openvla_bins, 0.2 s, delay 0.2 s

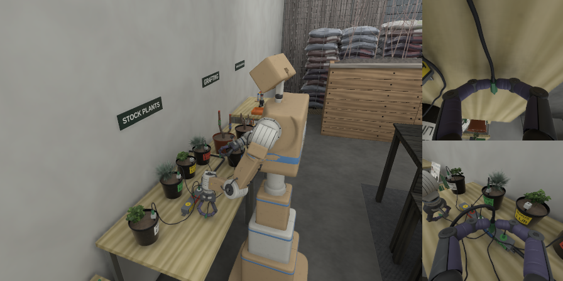R 56 92 1588, -87 48 -11, -32 -38 87, 7, tips 0 -12 130, 0 12 130. L -29 440 1372, -9 99 10, 97 11 -23, 6, tips 0 13 128, 0 -10 130. Base. Camera 983, -5 -91 -42

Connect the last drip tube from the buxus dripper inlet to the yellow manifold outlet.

110 127 136 129 128 131 0 128 128 128 128 128 128 129 115 142 165 112 127 0 128 126 126 128 131 126 128 128 128
